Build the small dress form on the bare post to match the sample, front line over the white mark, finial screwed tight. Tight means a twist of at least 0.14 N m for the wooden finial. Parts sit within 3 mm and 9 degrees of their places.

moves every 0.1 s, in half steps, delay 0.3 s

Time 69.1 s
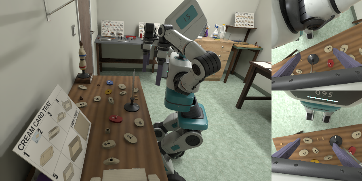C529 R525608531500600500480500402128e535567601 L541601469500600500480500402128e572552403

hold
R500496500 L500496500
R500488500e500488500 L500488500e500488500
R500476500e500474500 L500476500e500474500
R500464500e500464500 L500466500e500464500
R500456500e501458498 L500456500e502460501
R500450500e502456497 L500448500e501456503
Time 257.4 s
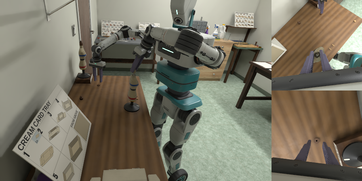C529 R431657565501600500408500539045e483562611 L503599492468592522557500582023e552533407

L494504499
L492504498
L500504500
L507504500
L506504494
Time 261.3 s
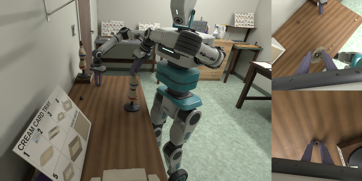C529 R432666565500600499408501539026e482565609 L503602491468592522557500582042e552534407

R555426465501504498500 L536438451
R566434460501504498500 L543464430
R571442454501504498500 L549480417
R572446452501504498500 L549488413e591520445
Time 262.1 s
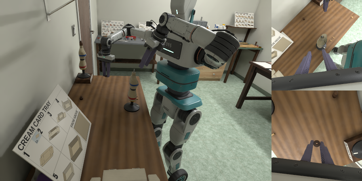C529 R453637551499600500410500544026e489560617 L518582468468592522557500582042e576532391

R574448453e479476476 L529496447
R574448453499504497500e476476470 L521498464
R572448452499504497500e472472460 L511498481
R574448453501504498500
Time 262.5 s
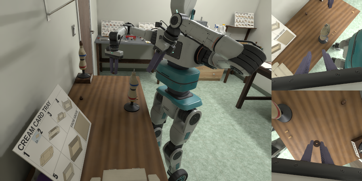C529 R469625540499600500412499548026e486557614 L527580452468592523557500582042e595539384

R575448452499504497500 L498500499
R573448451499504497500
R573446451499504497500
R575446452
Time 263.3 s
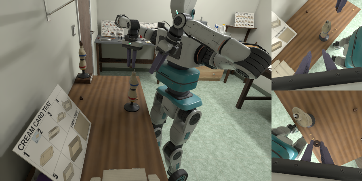C529 R501602519500600500415500552026e474541591 L529580449468592522557500582042e600541383

R533470459499506497500
R516480465
R505492480498502499500
R501498494
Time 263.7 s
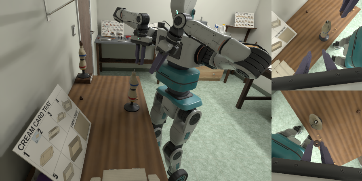C529 R512593510500600500417500555026e473528574 L529580449468592522557500582042e600541383

hold
hold
R489500487
R480502472
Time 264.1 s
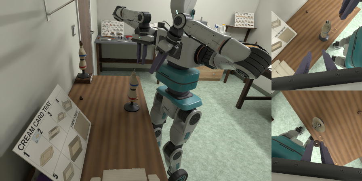C529 R515591505500600499418501557026e474526569 L529580449468592522557500582042e600541383

R472504458
R467504450
R467506453
R474510461
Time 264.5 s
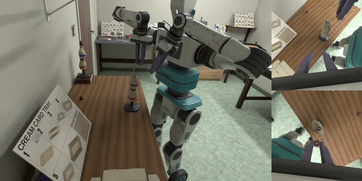C529 R512591502501600499418501557026e473526568 L529580449468592522557500582042e600541383

R483510474
R492510486
R496512495
R500514500
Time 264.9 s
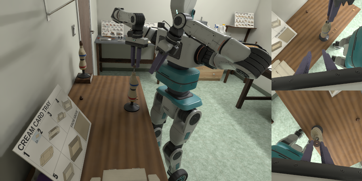C529 R505592492501600499418501557026e472528561 L529580449468592522557500582042e600541383

R500510500
R500506500
R500502500
hold
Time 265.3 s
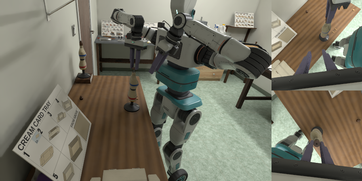C529 R504595491500600499418501557026e472529559 L529580449468592522557500582042e600541383

hold
R500510500
R500520500e500500500
R500520500e500500500
R500512500e499504497
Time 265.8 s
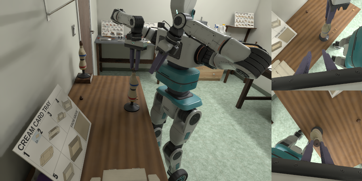C529 R504596491500600499418501557026e472530559 L529580449468592522557500582042e600541383

R500508500
R500506500500500500519
hold
hold
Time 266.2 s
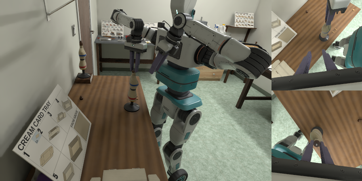C529 R504599491500600499418501557026e471530559 L529580449468592522557500582042e600541383

hold
hold
hold
hold
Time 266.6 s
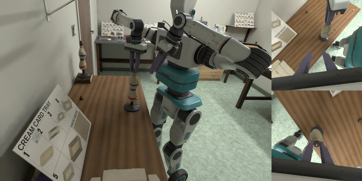C529 R504600491500600499418501557029e471531559 L529580449468592522557500582042e600541383

hold
R504474505
R505448512
R486440520500496500500
R463454523500494500500
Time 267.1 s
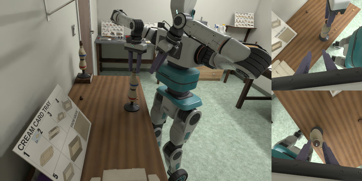C529 R505599491500600499418501557045e471531559 L529580449468592522557500582042e600541383

R438494519502494501500
R422534514503494499500
R414554512
R415560510500496500503
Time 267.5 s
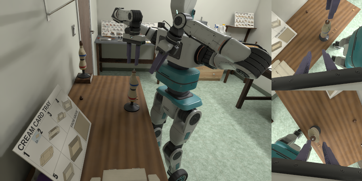C529 R500589495500600499416501554045e472528565 L529580449468592522557500582042e600541383

R418562509499496502500
R416560508499496502500e494532522
R416560508499496502497
R415560510501496503500
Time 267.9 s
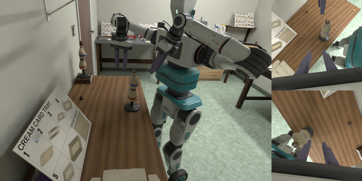C529 R484599498501600500414501552045e469537572 L529580449468592522557500582042e600541383

R418560509501496503500
R418560509499496502500
R416560508499496502500
R416560508499496502500
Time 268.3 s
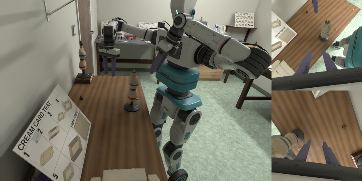C529 R463614501501600500413501549048e468545575 L529580449468592522557500582042e600541383

R417560507499496502500
R416560508499496502500
R416560508499496502500
R417560507499496502500
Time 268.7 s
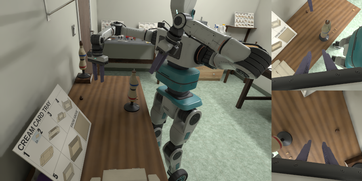C529 R447625503501600500411501546043e467552575 L529580449468592522557500582042e600541383

R418560505499496502500
R423562505499496502500
R432560504498494503500
R448556502
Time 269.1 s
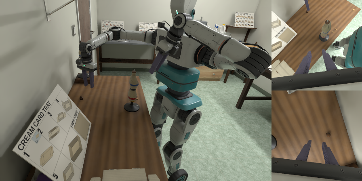C529 R426640506501600500410501543043e466559569 L529580449468592522557500582042e600541383

R466548498501496503500
R480538498501496503500
R490520497
hold
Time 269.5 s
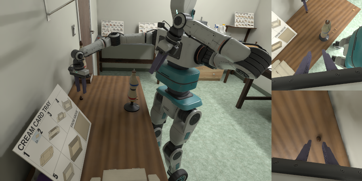C529 R414652507501600500409501540043e466568559 L529580449468592522557500582042e600541383

hold
hold
hold
hold
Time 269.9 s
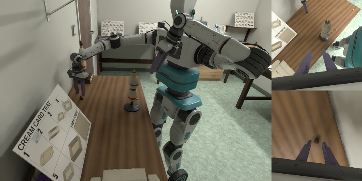C529 R412657507500600500408500539043e466571555 L529580449468592522557500582042e600541383

R502510501
R504522500
R503530499
R503532499
R503528499
R500520500
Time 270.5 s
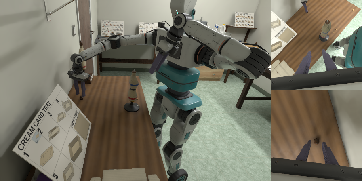C529 R412659507500600500408500539043e466572555 L529580449468592522557500582042e600541383

R500514500
R500508500
R500504500
hold
